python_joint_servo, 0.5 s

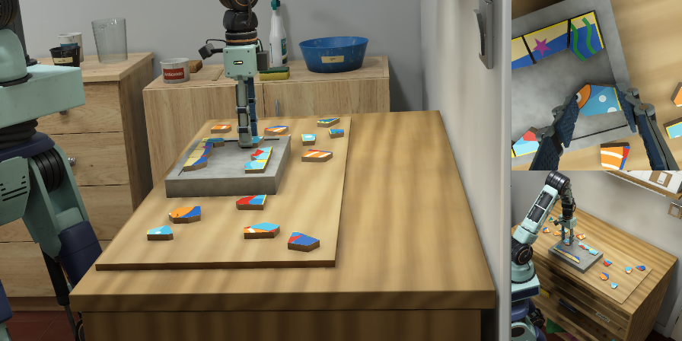R joints -26 43 22 104 -24 38 33, 389 334 72, -1 0 -100, -47 88 0, 54. Torso joints 414. Base. Camera 1460 -954 491, -61 74 -29, 78 62 -7
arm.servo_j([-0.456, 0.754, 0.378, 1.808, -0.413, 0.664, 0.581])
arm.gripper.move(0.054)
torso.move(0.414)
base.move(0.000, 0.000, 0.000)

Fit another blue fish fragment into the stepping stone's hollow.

arm.servo_j([-0.458, 0.754, 0.375, 1.811, -0.415, 0.659, 0.583])
arm.gripper.move(0.069)
